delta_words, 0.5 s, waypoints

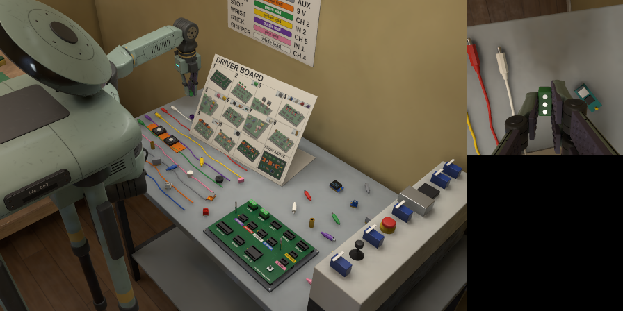R -170 912 1503, 0 100 2, 83 0 55, 12. Base. Camera 995, 0 63 77, 100 0 0

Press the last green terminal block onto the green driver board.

R left 9 up 2 near 142 tipnear 1 cw 31 close 12 B500500500
